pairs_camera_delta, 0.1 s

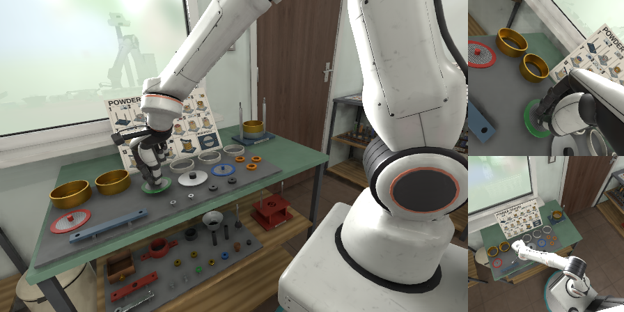R -246 71 661, 8 87 49, -73 -28 63, 0, tips 21 57 176, 34 75 178, 9 83 178, -14 58 86, -31 57 78. Base. Camera 392, -6 -90 -43

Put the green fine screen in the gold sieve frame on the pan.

position x=+0 y=-7 z=-3 rotation rx=-0.1 ry=+0.0 rz=-0.1 grip=-1 thumb thumb_x=+0 thumb_y=+3 thumb_z=-1 index index_x=+0 index_y=-1 index_z=+0 middle middle_x=+0 middle_y=-3 middle_z=-1 ring ring_x=+0 ring_y=+0 ring_z=+0 little little_x=+1 little_y=+0 little_z=+0 | base forward=+0 left=+0 turn_left=+0.0
